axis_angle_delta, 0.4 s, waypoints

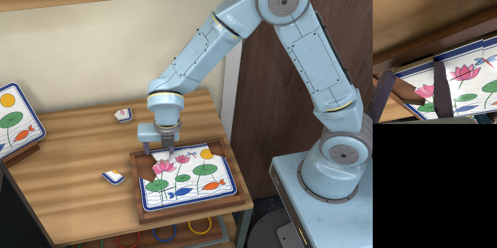R 488 -127 897, 0 0 -100, -98 18 0, 54. Base. Camera 568 486 1648, -14 -67 -73, -98 21 -1

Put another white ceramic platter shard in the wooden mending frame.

position: 0.0 0.0 -0.3; rotation: 0.08 1.00 0.00 3.8; gripper: 4.9
base: 0.0 0.0 0.0
